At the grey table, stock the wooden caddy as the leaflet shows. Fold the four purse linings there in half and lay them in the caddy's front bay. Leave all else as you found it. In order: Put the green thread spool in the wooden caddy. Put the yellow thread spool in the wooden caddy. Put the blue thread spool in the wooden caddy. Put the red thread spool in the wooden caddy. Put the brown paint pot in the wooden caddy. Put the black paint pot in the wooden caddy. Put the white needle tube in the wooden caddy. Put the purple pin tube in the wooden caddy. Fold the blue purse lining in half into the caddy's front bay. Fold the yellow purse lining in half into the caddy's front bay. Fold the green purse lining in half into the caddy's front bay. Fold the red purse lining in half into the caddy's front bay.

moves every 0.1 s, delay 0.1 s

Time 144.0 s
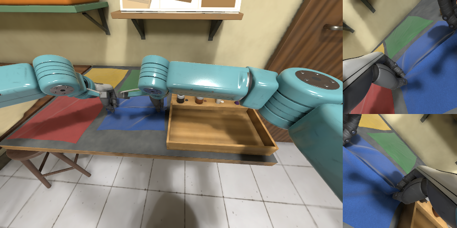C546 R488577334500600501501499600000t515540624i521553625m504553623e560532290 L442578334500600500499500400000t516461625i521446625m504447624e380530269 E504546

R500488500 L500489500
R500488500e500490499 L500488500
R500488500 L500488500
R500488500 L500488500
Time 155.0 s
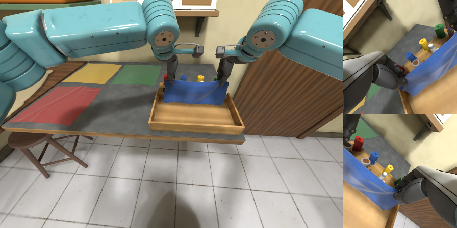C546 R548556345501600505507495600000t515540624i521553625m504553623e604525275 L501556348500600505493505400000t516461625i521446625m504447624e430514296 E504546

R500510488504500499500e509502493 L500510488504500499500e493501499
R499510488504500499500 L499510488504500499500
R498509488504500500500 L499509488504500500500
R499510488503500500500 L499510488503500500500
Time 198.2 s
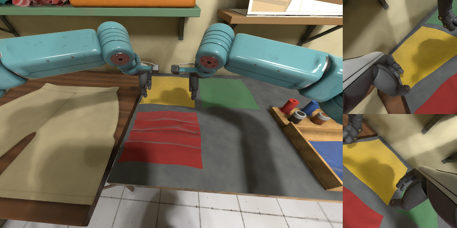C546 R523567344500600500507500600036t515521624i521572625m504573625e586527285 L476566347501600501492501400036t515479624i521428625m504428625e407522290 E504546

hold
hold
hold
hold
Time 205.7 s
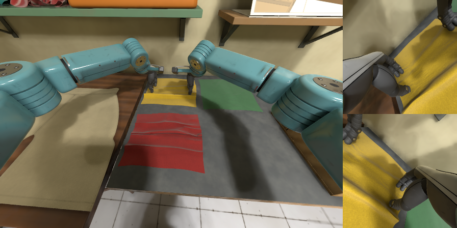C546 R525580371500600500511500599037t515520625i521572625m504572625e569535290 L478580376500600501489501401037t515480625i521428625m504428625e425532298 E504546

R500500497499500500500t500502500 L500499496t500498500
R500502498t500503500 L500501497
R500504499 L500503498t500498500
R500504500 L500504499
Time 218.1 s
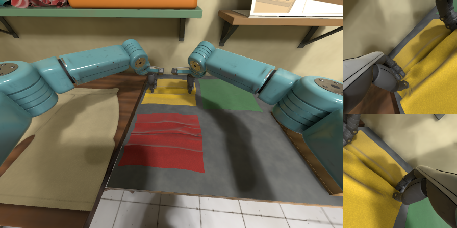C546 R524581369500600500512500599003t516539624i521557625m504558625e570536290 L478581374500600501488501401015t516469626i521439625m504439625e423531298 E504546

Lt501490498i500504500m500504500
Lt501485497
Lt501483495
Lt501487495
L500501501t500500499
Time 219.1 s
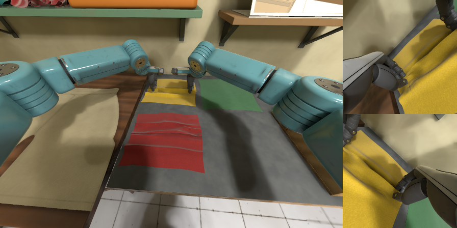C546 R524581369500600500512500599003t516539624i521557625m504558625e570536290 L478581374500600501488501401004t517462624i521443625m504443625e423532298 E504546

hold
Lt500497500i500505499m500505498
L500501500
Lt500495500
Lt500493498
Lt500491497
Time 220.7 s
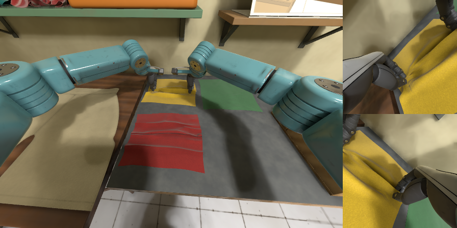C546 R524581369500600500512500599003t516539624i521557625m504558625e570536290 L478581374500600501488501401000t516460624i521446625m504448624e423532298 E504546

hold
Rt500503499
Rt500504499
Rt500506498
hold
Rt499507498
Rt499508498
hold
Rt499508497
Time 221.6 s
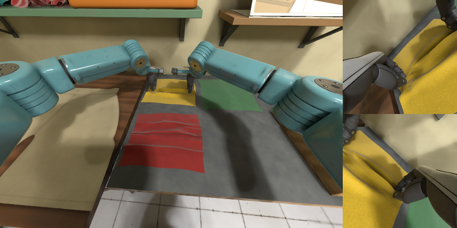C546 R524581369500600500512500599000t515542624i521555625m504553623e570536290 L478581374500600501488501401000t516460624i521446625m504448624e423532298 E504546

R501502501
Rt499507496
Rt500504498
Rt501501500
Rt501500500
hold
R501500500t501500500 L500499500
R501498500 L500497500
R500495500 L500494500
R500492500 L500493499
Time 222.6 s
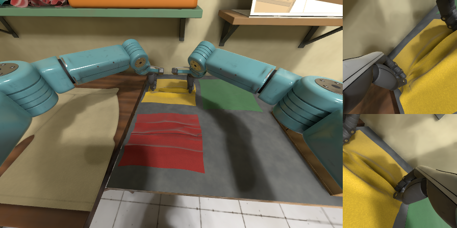C546 R525581369500600500512500599000t515541624i521554625m504552623e571535290 L478580374500600501488501401000t516460624i521446625m504448624e423531297 E504546

R500492499 L500492498
R500493498 L500493498
R500494497 L500494498
R500494498 L500495498
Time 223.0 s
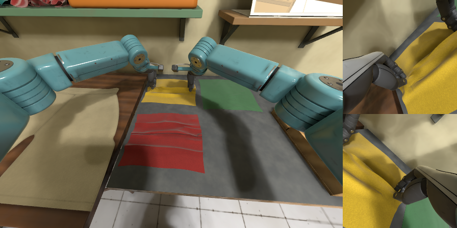C546 R525578369500600500512500599000t515540624i521554625m504552623e571534290 L478578373500600501488501401000t516460624i521446625m504448624e423530297 E504546

L500496499
hold
hold
hold
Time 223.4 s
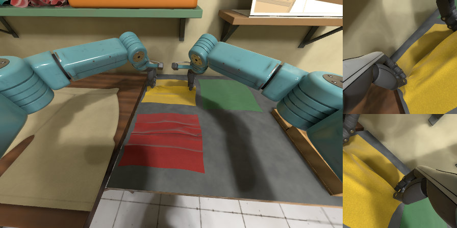C546 R525576368500600500512500599000t515540624i521554625m504552623e571533290 L478576373500600501488501401000t516460624i521446625m504448624e422529297 E504546

R500500499
hold
R500500500 L500500499
hold
hold
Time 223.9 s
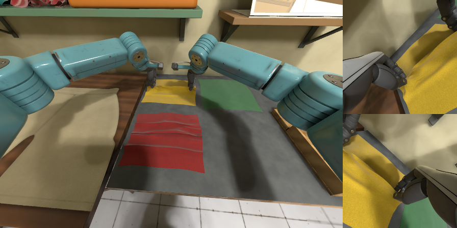C546 R524576368500600500512500599000t515540624i521554625m504552623e571533290 L478576373500600501488501401000t516460624i521446625m504448624e422529297 E504546

hold
hold
R500497498501499500500 L500497498502499499500
R500493497503498500500 L500494495503498499500
R500490495505498500500 L499491493504498499500
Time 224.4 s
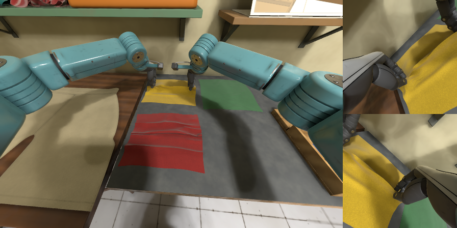C546 R524576368500600500512500599000t515540624i521554625m504552623e572533290 L478575372500600502488502401000t516460624i521446625m504448624e421529297 E504546

R499488494505498500500e512492497 L499489492504498500500
R500487493505498499500 L499488492505498500500
R500487493505498499500 L499488491505498499500
R500488492504499500500 L500488491504498499500
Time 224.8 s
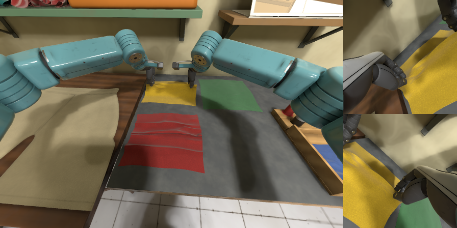C546 R524570365501600509508491599000t515540624i521554625m504552623e577531289 L478570369501600509492509401000t516460624i521446625m504448624e417527296 E504546

R499487492504499500500 L499487491504499500500
R499486491505499500500 L499487491504500500500
R499486491505500499500 L499487490504500500500
R500486490504500499500 L499486490504500500500
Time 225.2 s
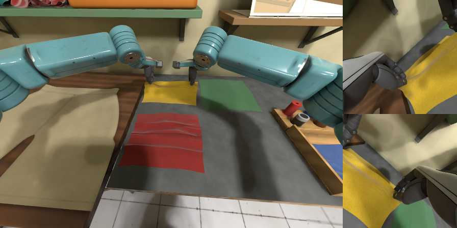C546 R524565362501599516507484599000t515540624i521554625m504552623e581529287 L477565366501599515493515401000t516460624i521446625m504448624e413525294 E504546

R499486490504500500500 L500486490504500500500e492491495
R499486489503500500500 L500486490504500499500
R499486489503500500500 L499485489503500500500
R499485488 L499484488
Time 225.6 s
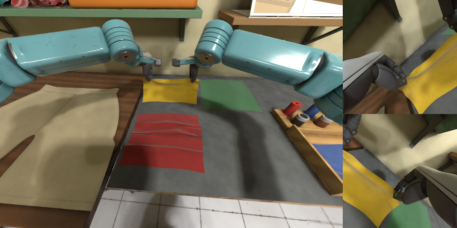C546 R524559358501598521507479598000t515540624i521554625m504552623e584527286 L477559361502598522493522403000t516460624i521446625m504448624e410522292 E504546

R499484488 L499484488
R499483487 L499484487
R499483486499500500500e503487497 L499483486
R500483485 L499483485499500500500
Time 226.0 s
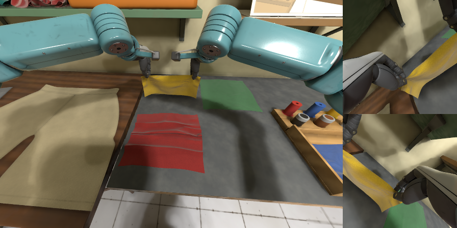C546 R523553354501597522507478597000t515540624i521554625m504552623e586524285 L477553357502597522493522403000t516460624i521446625m504448624e408519290 E504546

R500482485498500500500 L499482485498500500500
R499481484497500500500 L499481484e496487494
R498481484497500500500 L499481483497500500500
R498484486498500500500 L499484485497500500500
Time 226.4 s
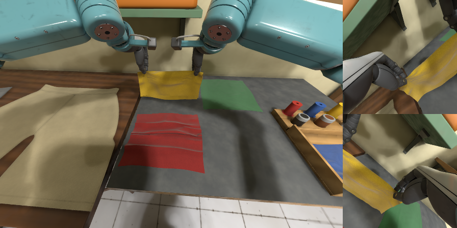C546 R523544346501598519507480598000t515540624i521554625m504552623e587518284 L476544349502598520493521402000t516460624i521446625m504448624e406515288 E504546

R499489489498500500500 L500489490497500500500
R500494494498500500500 L500494495
R500497498 L500497498
hold
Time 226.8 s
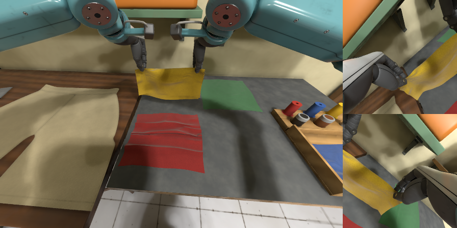C546 R523540342501599517507483598000t515540624i521554625m504552623e587515283 L476540346502598517493517402000t516460624i521446625m504448624e406512287 E504546

hold
hold
hold
hold
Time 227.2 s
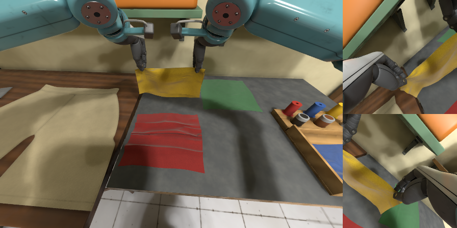C546 R523540342501599517507483598000t515540624i521554625m504552623e587515283 L476540346502599517493517402000t516460624i521446625m504448624e406512287 E504546

hold
hold
hold
hold
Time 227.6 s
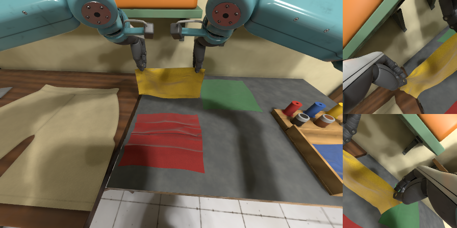C546 R523540342501599517507483598000t515540624i521554625m504552623e587515283 L476540346502599517493517402000t516460624i521446625m504448624e406512287 E504546

hold
hold
hold
hold
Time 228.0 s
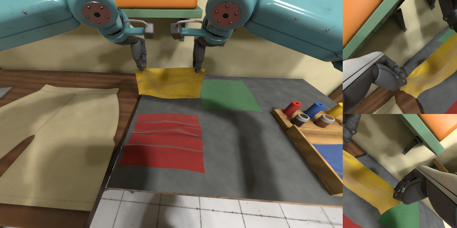C546 R523540342501599517507483598000t515540624i521554625m504552623e587515283 L476540346502599517493517402000t516460624i521446625m504448624e406512287 E504546

hold
hold
hold
hold
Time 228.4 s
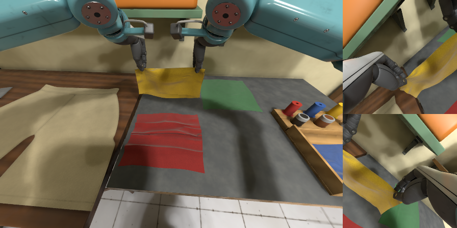C546 R523540342501599517507483598000t515540624i521554625m504552623e587515283 L476540346502599517493517402000t516460624i521446625m504448624e406512287 E504546

hold
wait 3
R506498493499500500500 L506498493499500500500
R512495486498500500500 L512495486498500501500
R518491480497500500500 L518491480497500501500
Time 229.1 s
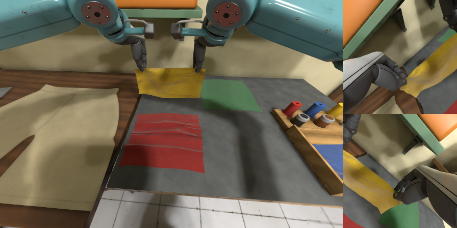C546 R523540341501599516507484598000t515540624i521554625m504552623e588515283 L477540345502599517493517402000t516460624i521446625m504448624e406512287 E504546

R520490476496500500500 L520490477496500501500
R521490475495501500500 L522490475495500500500
R521490475495501500500e509497494 L522491476495500500500e517485501
R518492479496500500500e515494489 L518492480
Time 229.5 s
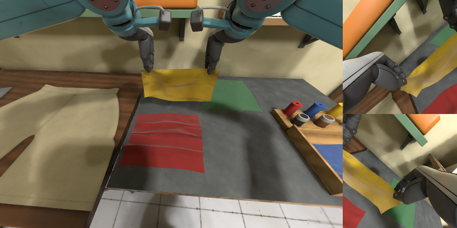C546 R531536332501599512507488599000t515540624i521554625m504552623e595514279 L485536335501599511493511401000t516460624i521446625m504448624e412507289 E504546

R514495485497500500500e513492489 L513494485497500501500
R507496492 L507496491
R502500497499500500500
hold
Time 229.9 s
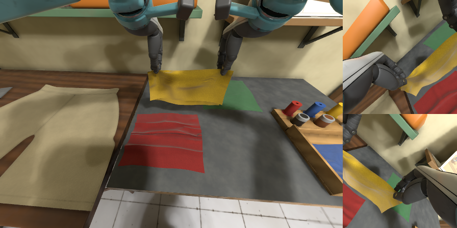C546 R537533325501600508508492599000t515540624i521554625m504552623e600512275 L490534328500600507493507401000t516460624i521446625m504448624e417503289 E504546

hold
hold
hold
hold
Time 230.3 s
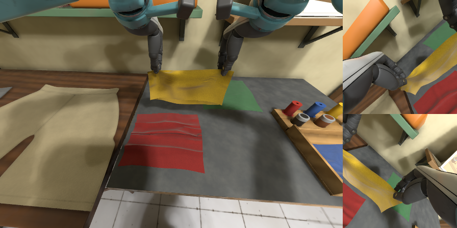C546 R537533325501600507508493599000t515540624i521554625m504552623e600512275 L490534328500600507493507401000t516460624i521446625m504448624e417503288 E504546

hold
hold
hold
B499497500
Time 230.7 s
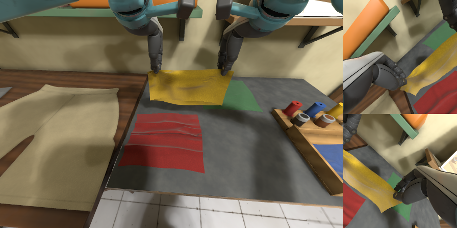C546 R537533325501600507508493599000t515540624i521554625m504552623e600512275 L490534328500600507493507401000t516460624i521446625m504448624e417503288 E504546

B497491500
B494484500
B491476500
B488469500
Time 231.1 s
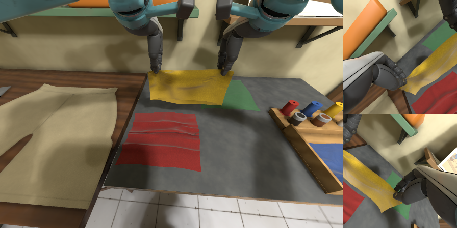C546 R537534325501600507508493599000t515540624i521554625m504552623e601512275 L490534328500600507493507401000t516460624i521446625m504448624e418503288 E504546

B486462500
B484456500
B482451500
B481446500
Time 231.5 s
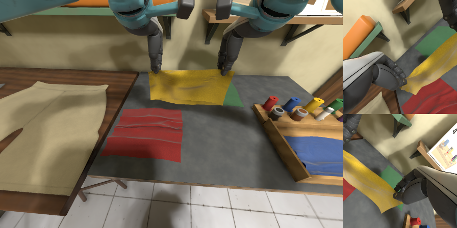C546 R537533325501600507508493599000t515540624i521554625m504552623e601512275 L490534328500600507493507401000t516460624i521446625m504448624e418503288 E504546

B479442500
B478439500
B477437500
B476435500
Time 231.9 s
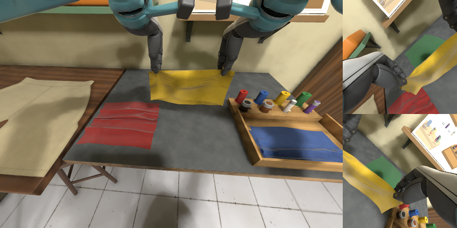C546 R537533325501600507508493599000t515540624i521554625m504552623e600512275 L490534328500600507493507401000t516460624i521446625m504448624e417503288 E504546

B475434500
B476435500
B476436499
B477437499
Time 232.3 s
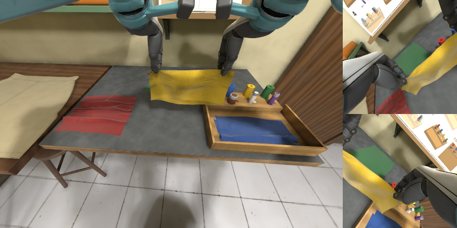C546 R537533325501600507508493599000t515540624i521554625m504552623e600512275 L490534328500600507493507401000t516460624i521446625m504448624e417503289 E504546

B478439500
B479443500
B481447500
B483452500
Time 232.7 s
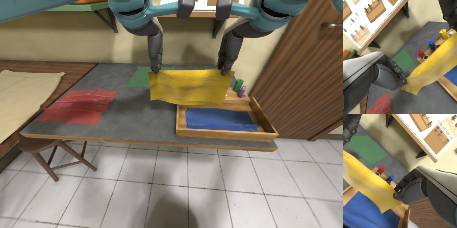C546 R537534325501600507508493599000t515540624i521554625m504552623e600512275 L490534328500600507493507401000t516460624i521446625m504448624e417503288 E504546

B485458500
B486464500
B489470500
B492477500
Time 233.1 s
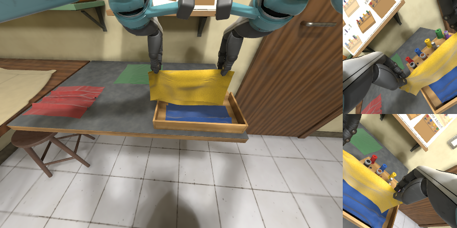C546 R537533325501600507508493599000t515540624i521554625m504552623e600512275 L490534328500600507493507401000t516460624i521446625m504448624e417503288 E504546

B494485500
B497492500
hold
hold
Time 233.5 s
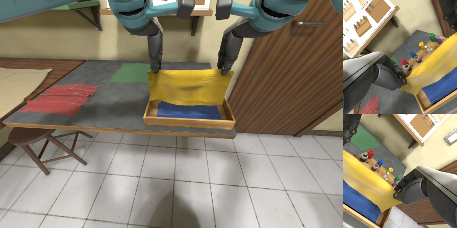C546 R537533325501600507508493599000t515540624i521554625m504552623e600512275 L490534328500600507493507401000t516460624i521446625m504448624e417503289 E504546

hold
hold
hold
hold
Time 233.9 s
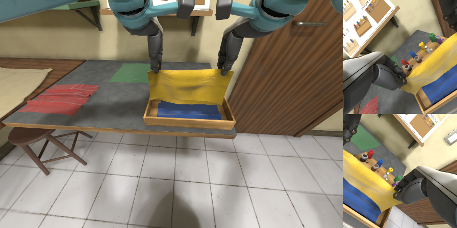C546 R537533325501600507508493599000t515540624i521554625m504552623e600512275 L490534328500600507493507401000t516460624i521446625m504448624e417503288 E504546

hold
hold
R503503496 L503503496
R506507493 L505507493
R507511491 L507511490
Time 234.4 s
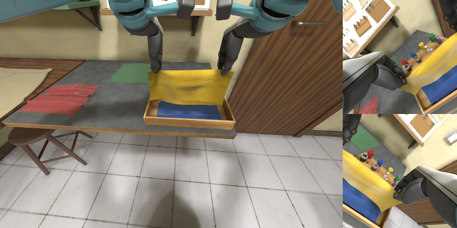C546 R537534324501600507508493599000t515540624i521554625m504552623e601512274 L491534328500600507493507401000t516460624i521446625m504448624e418503288 E504546

R506513491 L507512490
R504513492499499500500 L505514492
R502514493 L502514494499500500500
R501515495498500500500 L500515495498500499500
